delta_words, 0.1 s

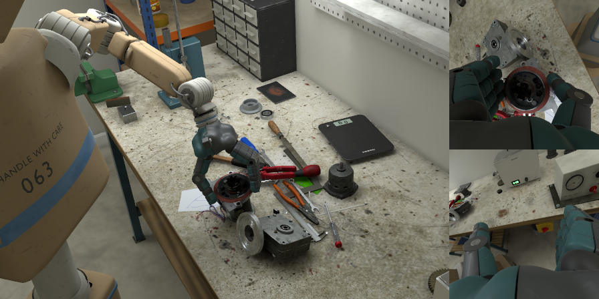R -14 877 335, 71 46 53, 42 32 -85, 156, tips 0 -96 181, 43 93 184, 14 93 184, -14 93 184, -43 93 184. L -69 924 1118, 28 85 -44, -96 28 -6, 99, tips 0 64 180, 43 -60 184, 14 -60 184, -14 -60 184, -43 -60 184. Camera 1046, -6 58 81, 100 10 0

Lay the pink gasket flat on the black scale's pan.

R tipaway 0 L up 1 tipaway 0 close 3t500497501l500501500
